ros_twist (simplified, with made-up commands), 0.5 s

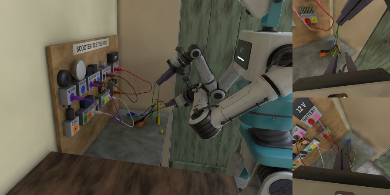R 493 -292 999, 69 -7 -72, -59 -64 -50, 2. L 423 -242 895, 56 -64 -52, -63 -74 23, 30. Base. Camera 372 908 1320, 15 -93 -33, -98 -17 3

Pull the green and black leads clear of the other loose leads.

right_twist: {linear: {x: 0.000, y: 0.000, z: 0.000}, angular: {x: 0.00, y: 0.00, z: 0.00}}
right_gripper: {position: 0.000}
left_twist: {linear: {x: 0.025, y: -0.021, z: -0.019}, angular: {x: 0.00, y: 0.00, z: 0.00}}
left_gripper: {position: 0.026}
cmd_vel: {linear: {x: 0.000, y: 0.000}, angular: {z: 0.000}}
